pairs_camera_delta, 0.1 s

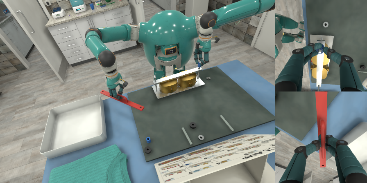R -96 23 799, 14 69 71, -53 66 -53, 0, tips 0 1 142, 12 1 144, -12 1 144. L 356 -165 843, 16 67 73, 24 69 -68, 6, tips 0 12 144, 12 -6 145, -12 -15 147. Base. Camera 686, -18 -70 -70

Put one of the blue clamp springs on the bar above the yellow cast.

R: position x=+0 y=-1 z=-1 thumb thumb_x=+0 thumb_y=+23 thumb_z=-16 index index_x=+0 index_y=-19 index_z=-11 middle middle_x=+0 middle_y=-19 middle_z=-11 | L: position x=+3 y=+10 z=+11 rotation rx=-0.1 ry=+0.0 rz=+0.1 grip=-6 thumb thumb_x=+0 thumb_y=-18 thumb_z=-9 index index_x=+0 index_y=+7 index_z=-3 middle middle_x=+0 middle_y=+24 middle_z=-12 | base forward=+0 left=+0 turn_left=+0.0
